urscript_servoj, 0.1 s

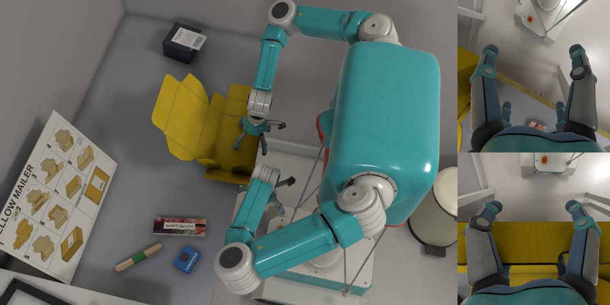R joints 65 37 -90 110 62 -72 44, 349 -118 811, 5 1 -100, 68 73 4, 122, tips 0 -67 122, 68 0 123, 0 68 123, -68 0 122. L joints 61 48 -85 131 59 -74 84, 276 134 862, 1 -14 -99, -97 25 -5, 126, tips 0 73 123, 73 0 123, 0 -73 123, -73 0 123. Torso joints 495. Base. Camera 247 824 2283, 10 -51 -86, -98 -22 2
servoj([1.1347, 0.6452, -1.5703, 1.9178, 1.0750, -1.2653, 0.7743]) # right
rq_move(9) # right
set_thumb([0.000, -0.067, 0.122]) # right
set_index([0.068, 0.000, 0.123]) # right
set_middle([0.000, 0.068, 0.123]) # right
set_ring([-0.068, 0.000, 0.122]) # right
servoj([1.0671, 0.8301, -1.4901, 2.2945, 1.0384, -1.2881, 1.4697]) # left
rq_move(0) # left
set_thumb([0.000, 0.073, 0.123]) # left
set_index([0.073, 0.000, 0.123]) # left
set_middle([0.000, -0.073, 0.123]) # left
set_ring([-0.073, 0.000, 0.123]) # left
set_torso([0.495])
set_base([0.000, 0.000, 0.0000])

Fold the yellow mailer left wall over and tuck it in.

servoj([1.1275, 0.6412, -1.5728, 1.8870, 1.1026, -1.2547, 0.7418]) # right
rq_move(13) # right
set_thumb([0.000, -0.067, 0.123]) # right
set_middle([0.000, 0.067, 0.124]) # right
servoj([1.0686, 0.8669, -1.4845, 2.3133, 1.0520, -1.2812, 1.4523]) # left
rq_move(25) # left
set_thumb([0.000, 0.062, 0.123]) # left
set_index([0.062, 0.000, 0.123]) # left
set_middle([0.000, -0.062, 0.123]) # left
set_ring([-0.062, 0.000, 0.123]) # left
